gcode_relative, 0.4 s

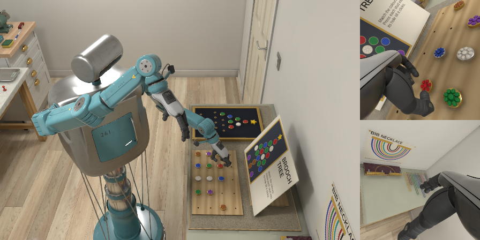R 506 56 621, 0 0 -100, 100 0 0, 96, tips 15 -12 123, 21 106 124, 4 106 125. L 355 438 37, 0 0 -100, -96 -27 0, 23, tips 17 -21 107, 16 -73 108, 7 -43 74. Base. Camera 1201 -436 1386, -61 45 -65, 61 79 -3

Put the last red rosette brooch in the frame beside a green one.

T2 G91 G1 X1.6 Y-1.2 Z-6.4 A0.1 B0.2 C-0.2 S22.0
T2 M100 (thumb) 0.5 -1.6 -0.1
T2 M100 (index) -0.2 1.8 -0.4
